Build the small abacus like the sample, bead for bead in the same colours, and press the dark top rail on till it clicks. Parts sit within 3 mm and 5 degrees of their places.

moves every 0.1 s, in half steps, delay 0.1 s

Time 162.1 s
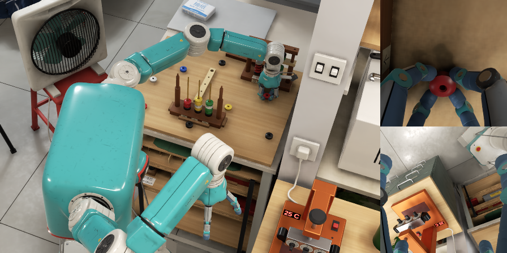C549 R518786434501600500505500600126t500427623i572500623m500572623r428500623e471768392 L585892629500600500563500422024t500518624i519500625m500481624r483500624e513826633

L492476497500496500500t500492497i488500495m500509496r512500495
L487454494500490498500
L477440491500486500500m500508496
L463432487500478500500r510500495
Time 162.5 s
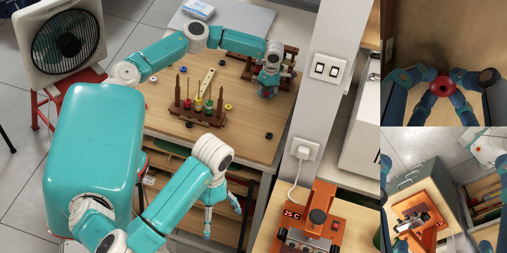C549 R518786434501600500505500600126t500427623i572500623m500572623r428500623e471768392 L583887628500600500566500425022t500517623i518500624m500482623r484500624e511823635

L452432482500468500500
L446434481500464500500
L444440479500464500500
L444442479500464500500
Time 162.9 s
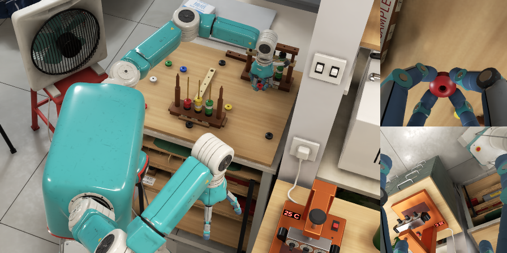C549 R518786434501600500505500600126t500427623i572500623m500572623r428500623e471768392 L574874625500600500580500440022t500517623i518500624m500482623r484500623e503815642

L444442479500462502500e459460519
L444442479500462502500e460464517
L444442479500464500500
L444444479500464500500
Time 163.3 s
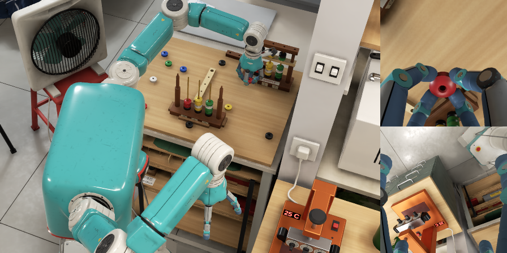C549 R518786434501600500505500600126t500427623i572500623m500572623r428500623e471768392 L562861620500600501593500464022t500517623i518500624m500482623r484500623e494807646

L444442479498462500500
L444444479498462500500
L444446479500464502500
L444450479500464502500
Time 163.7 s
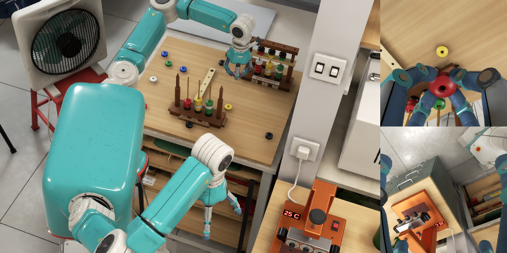C549 R518786434501600500505500600126t500427623i572500623m500572623r428500623e471768392 L550850616501600500600499491022t500517623i518500624m500482623r484500623e485802649

L446456479500462500500
L444464479500462500500
L444470479500464502500
L452478482500468502500
